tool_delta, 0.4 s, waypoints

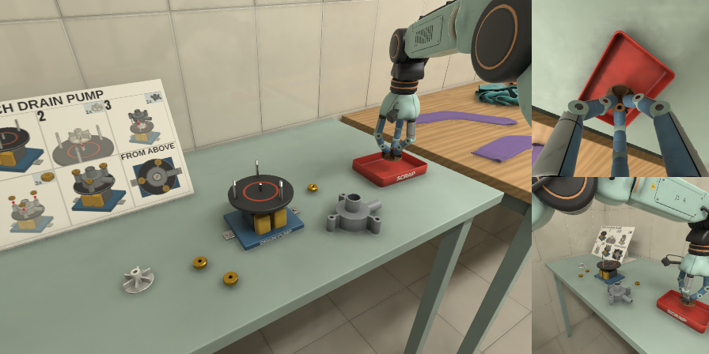R 320 352 721, 0 100 -1, -47 1 88, 11, tips 0 -14 146, 11 6 146, -13 6 146. Camera 422, -2 51 86, 100 5 0

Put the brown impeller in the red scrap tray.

R500500537500500500489t499509496i491494495m510493494
